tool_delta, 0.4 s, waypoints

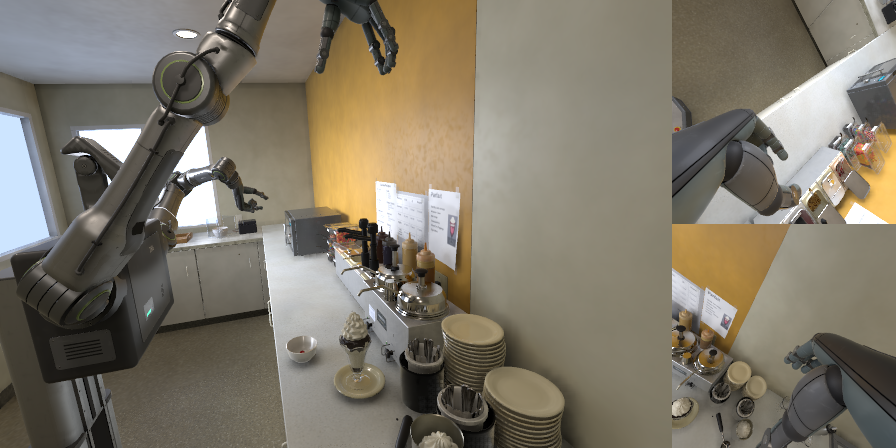R 46 -185 683, 0 100 0, 97 0 25, 114, tips 18 -13 147, 25 124 148, 5 125 149, -15 125 145, -33 123 122. L -352 168 1426, 77 38 51, 56 -78 -26, 24, tips 18 -25 148, 18 -83 150, 8 -52 89, -12 -48 79, -26 -46 71. Camera 712, -1 20 98, 100 6 0

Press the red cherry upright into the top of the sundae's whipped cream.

R499499500500500500500 L418468531504487462493t500494499i500504500m499500500r500500500l500500500
